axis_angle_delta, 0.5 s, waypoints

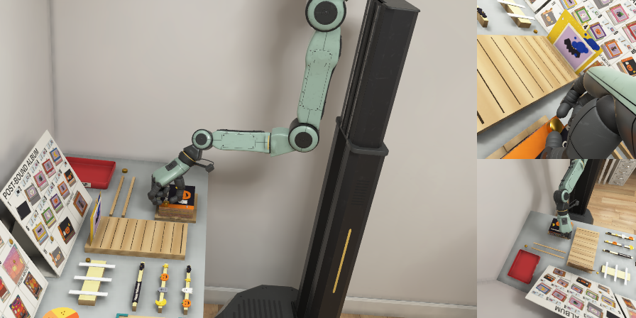R 508 12 53, 3 1 -100, 91 41 3, 13, tips 22 34 128, 23 79 130, 8 52 89, -13 49 80. Base. Camera 451 1596 1071, -10 -88 -46, -99 5 12

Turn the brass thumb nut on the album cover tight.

position: 0.1 0.3 0.0; rotation: 0.01 0.01 1.00 37.4; gripper: 1.3; thumb: 0.0 0.0 0.0; index: 0.0 0.0 0.0; middle: 0.0 0.0 0.0; ring: 0.0 0.0 0.0
